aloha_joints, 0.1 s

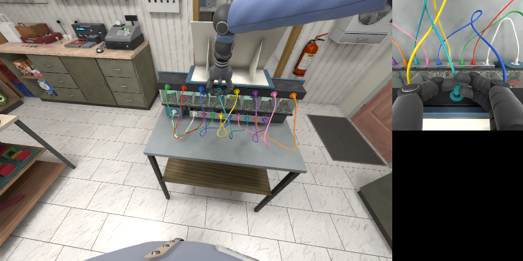R joints 115 18 -115 95 -69 11 80, 848 -22 250, 19 -1 -98, 7 100 0, 1, tips 0 -14 160, 15 4 160, -15 13 161. Torso joints 741. Base. Camera 136 6 706, 68 9 -73, 13 -99 0
[2.003, 0.318, -2.002, 1.652, -1.212, 0.194, 1.392, 0.00, 0.000, -0.014, 0.160, 0.015, 0.004, 0.160, -0.015, 0.013, 0.161, 0.741, 0.000, 0.000, 0.000]

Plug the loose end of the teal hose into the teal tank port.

[2.003, 0.318, -2.003, 1.646, -1.210, 0.197, 1.379, 0.00, 0.000, 0.010, 0.142, 0.015, -0.014, 0.147, -0.015, -0.009, 0.147, 0.741, 0.000, 0.000, 0.000]
